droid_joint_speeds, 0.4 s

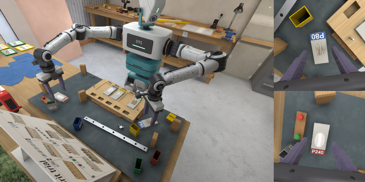R joints 99 26 -116 45 111 -81 102, 626 -298 912, 0 -1 -100, -100 -7 0, 72. L joints 114 52 -122 101 102 -75 9, 467 287 912, 0 0 -100, -57 -82 0, 72. Torso joints 347. Base. Camera 923 427 1512, -67 -35 -65, -52 85 8

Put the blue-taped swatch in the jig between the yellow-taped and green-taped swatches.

[0.00, 0.01, 0.00, 0.02, 0.00, 0.00, 0.01, 0.44, -0.16, -0.01, -0.02, -0.02, -0.09, 0.13, -0.01, 0.43, 0.000, 0.000, 0.000, 0.000]
